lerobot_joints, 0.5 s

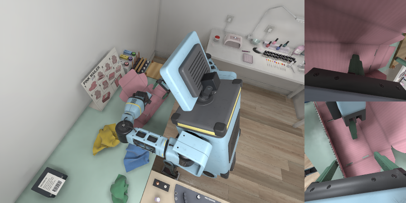R joints 94 62 -78 129 72 -63 -10, 431 -178 70, 22 39 -89, 96 -25 12, 110. L joints 106 13 -99 90 88 -51 70, 471 -90 15, -4 -49 -87, -7 -87 49, 0. Torso joints 386. Base. Camera 145 529 1037, 24 -51 -82, -85 -52 8
{"right_j1.pos": 94.2, "right_j2.pos": 61.6, "right_j3.pos": -78.5, "right_j4.pos": 129.4, "right_j5.pos": 72.1, "right_j6.pos": -62.8, "right_j7.pos": -9.8, "right_grip.pos": 100, "left_j1.pos": 106.4, "left_j2.pos": 13.2, "left_j3.pos": -98.6, "left_j4.pos": 89.6, "left_j5.pos": 87.9, "left_j6.pos": -51.0, "left_j7.pos": 69.7, "left_grip.pos": 0, "t1.pos": 385.6, "forward.pos": 0.0, "left.pos": 0.0, "turn_left.pos": 0.0}

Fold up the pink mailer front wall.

{"right_j1.pos": 93.7, "right_j2.pos": 69.2, "right_j3.pos": -81.4, "right_j4.pos": 126.1, "right_j5.pos": 76.1, "right_j6.pos": -63.3, "right_j7.pos": -10.7, "right_grip.pos": 100, "left_j1.pos": 105.7, "left_j2.pos": 12.7, "left_j3.pos": -99.3, "left_j4.pos": 88.7, "left_j5.pos": 87.9, "left_j6.pos": -51.4, "left_j7.pos": 69.2, "left_grip.pos": 0, "t1.pos": 384.0, "forward.pos": 0.0, "left.pos": 0.0, "turn_left.pos": 0.0}
